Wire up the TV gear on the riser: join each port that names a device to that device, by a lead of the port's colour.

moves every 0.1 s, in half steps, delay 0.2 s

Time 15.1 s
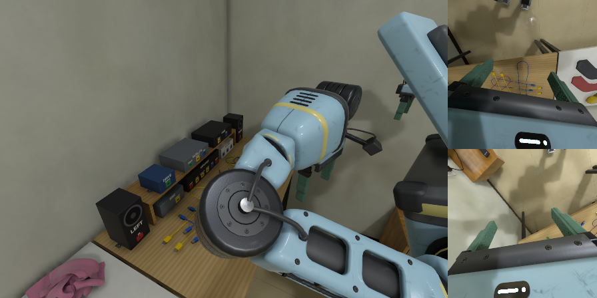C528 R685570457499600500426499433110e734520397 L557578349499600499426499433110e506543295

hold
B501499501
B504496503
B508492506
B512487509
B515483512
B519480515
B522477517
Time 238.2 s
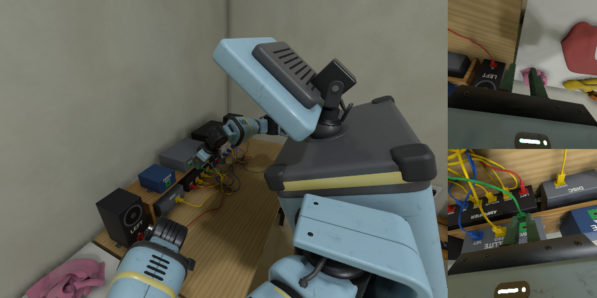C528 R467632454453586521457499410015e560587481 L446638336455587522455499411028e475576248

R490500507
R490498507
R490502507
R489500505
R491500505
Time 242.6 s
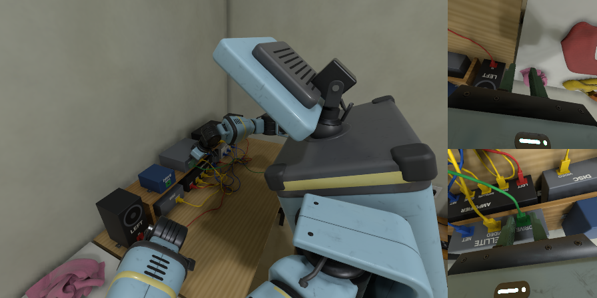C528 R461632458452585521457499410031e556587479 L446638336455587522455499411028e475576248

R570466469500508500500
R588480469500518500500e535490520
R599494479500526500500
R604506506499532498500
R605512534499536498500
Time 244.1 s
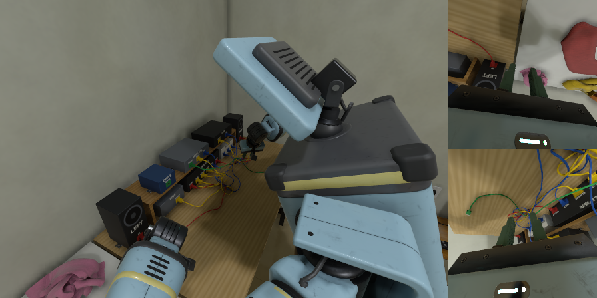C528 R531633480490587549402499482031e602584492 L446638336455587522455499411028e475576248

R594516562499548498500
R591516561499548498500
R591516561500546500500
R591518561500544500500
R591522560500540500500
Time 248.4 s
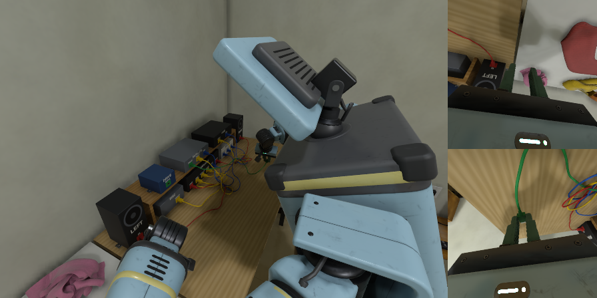C528 R557648493518587546407500537015e620583489 L446638336455587522455499411028e475576248

R420478426500462500500
R418476427500460500500
R417478425500458500500
R416476423500458500500e410512490
R417476425500458500500e407488489
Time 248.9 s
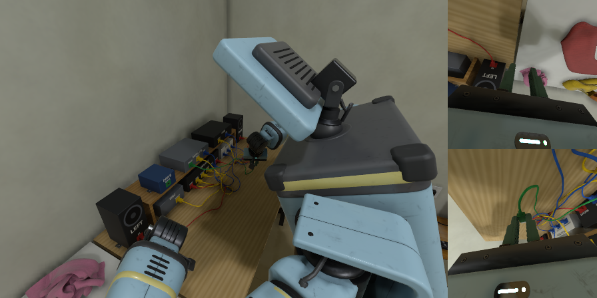C528 R535642473501587550400500502015e598591490 L446638336455587522455499411028e475576248

R418476427500458500500e409468488
R417478425500458500500e410472483
R417476425498458501500e418484474
R417476425498458501500e425492471
R417474425501458502500e427492467
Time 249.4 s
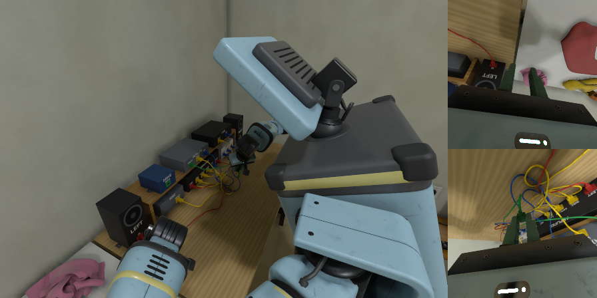C528 R513635453481586547407500463015e573588486 L446638336455587522455499411028e475576248

R416476423501460502500e427490463
R417476425498464501500e431486461
R421478428498466501500e436486458
R425480432500468500500e443488457
R435486443500474500500e453490461
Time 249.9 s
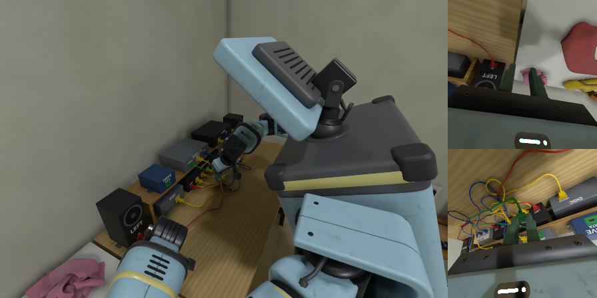C528 R490629432465586536428500431015e552585477 L446638336455587522455499411028e475576248

R449492456498482501500e466494468
R465498471499488503500e478498480
R480498483
R491500491500496500500
hold
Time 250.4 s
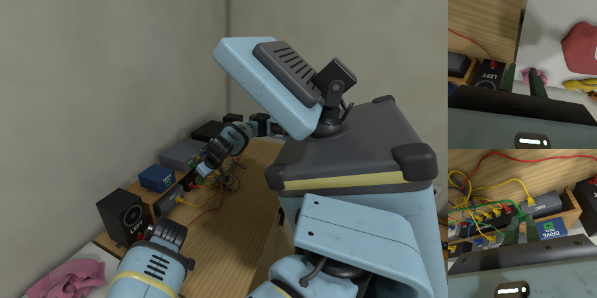C528 R474626418458586528444499417015e540583467 L446638336455587522455499411028e475576248

hold
hold
R494498496498500501500
R483498488498498501500
R463504480500492500500
R445514476500486500500
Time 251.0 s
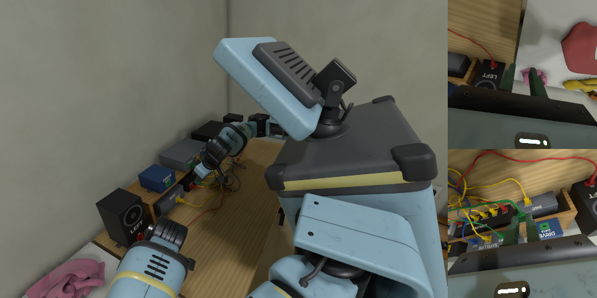C528 R473625417457586527446499416015e539583466 L446638336455587522455499411028e475576248

R436520485498486501500
R436522497498488501500
R445518507
R457514513e488498486
R471508510
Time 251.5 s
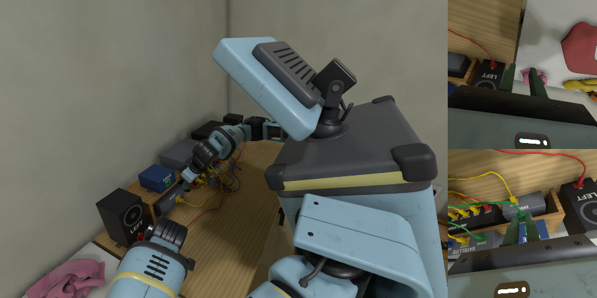C528 R459629413455586522455499411015e534585460 L446638336455587522455499411028e475576248

R483504506
hold
hold
hold
R494502505500498500500
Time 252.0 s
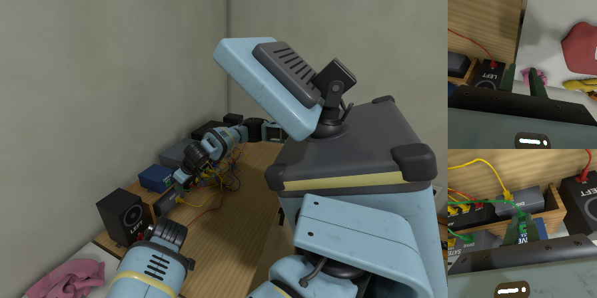C528 R452632415454586521455498411015e532585458 L446638336455587522455499411028e475576248

R485502510
R481500512
R483500511501500502500
R487500509
R488500508501498502500
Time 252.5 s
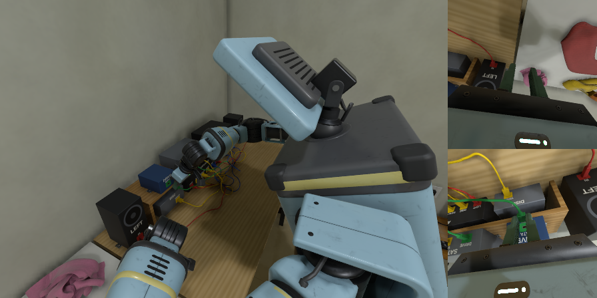C528 R449632417454586521456498410015e532585457 L446638336455587522455499411028e475576248

R488498506
R488500506
R488500504
R489500505
R489498505
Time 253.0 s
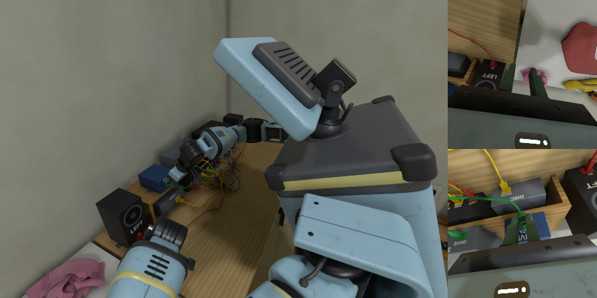C528 R446632419453586521457499410015e532585456 L446638336455587522455499411028e475576248

R491498505
R490498503
R487498505
R486498507
R484498508
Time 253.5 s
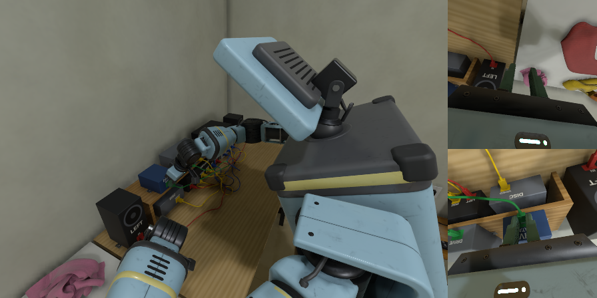C528 R443632420453586521457499410015e531585455 L446638336455587522455499411028e475576248

R480498510
R479498511
hold
R484500508
hold
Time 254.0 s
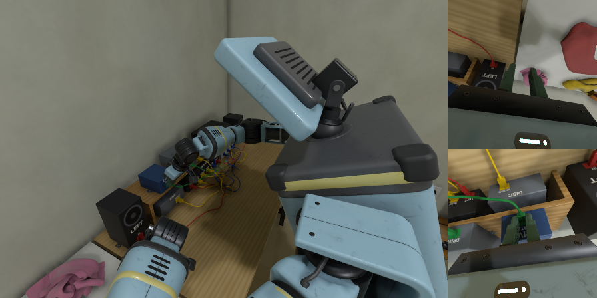C528 R442632421455587521457499410015e530584454 L447638336455587522455499411028e475576248

hold
R489500505
R495500503
R498500501
R504500498
hold
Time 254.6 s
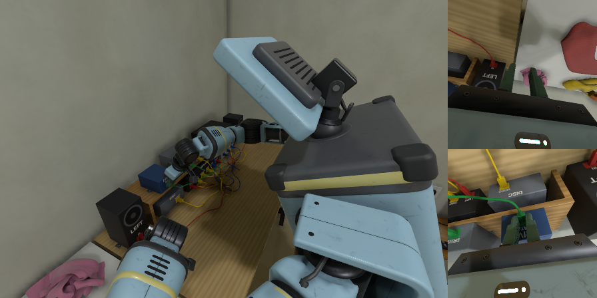C528 R442632421454586521457499410015e530585454 L446638336455587522455499411028e475576248

hold
hold
R504500498500500500516
hold
hold
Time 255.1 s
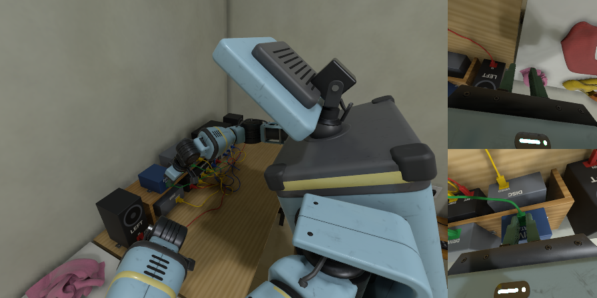C528 R442632421452585521457498410015e531585455 L446638336455587522455499411028e475576248

hold
R505494497
R514484493e501484506
R534474483
R559466470
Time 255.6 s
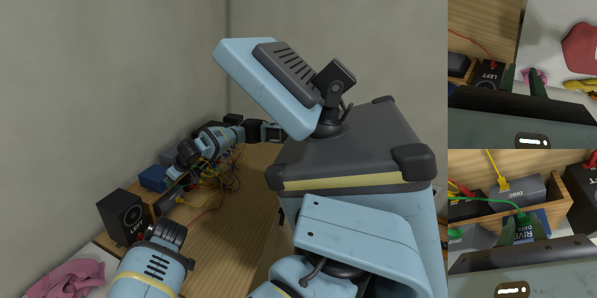C528 R443631420452585521457498410031e531585455 L446638336455587522455499411028e475576248

R581470470
R596482481
R598496509e543498550
R591502546e562496565
R581504576e579498572
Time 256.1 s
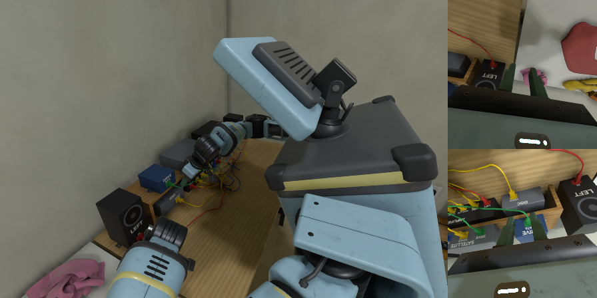C528 R463624414452585521457498410031e536582462 L446638336455587522455499411028e475576248

R574504588498502496500e590500571
R568504591e596496566
R568504591
R568504591501500497500
R567504592
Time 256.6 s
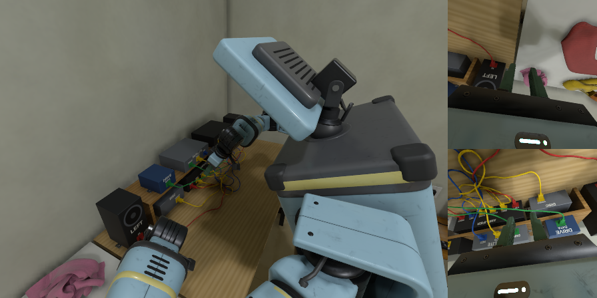C528 R484625436453586521457498410031e557581481 L446638336455587522455499411028e475576248

R567504592
R566504590499500498500e615484525
R566504590e615480516
R567502589e613480506
R567504587
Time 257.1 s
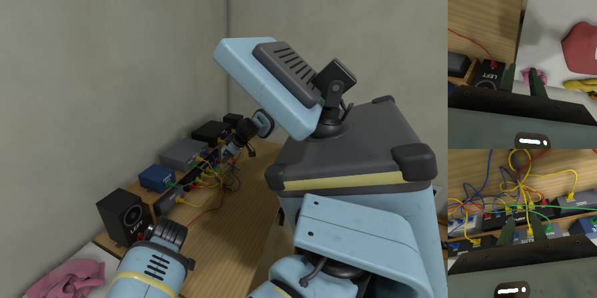C528 R502626461454586521457499410031e588580492 L446638336455587522455499411028e475576248

R564502586
R558502578
R547502566499502498500
R532502546
R522502529
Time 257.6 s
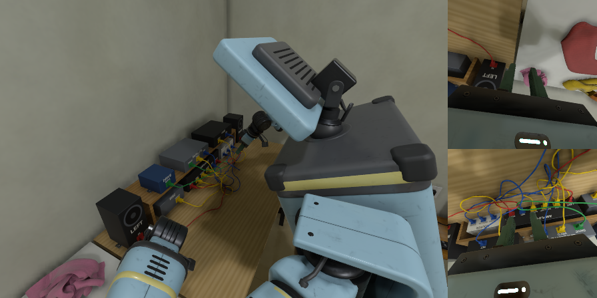C528 R519627483454586521456499410031e617575491 L446638336455587522455499411028e475576248

R513502516
hold
hold
hold
hold
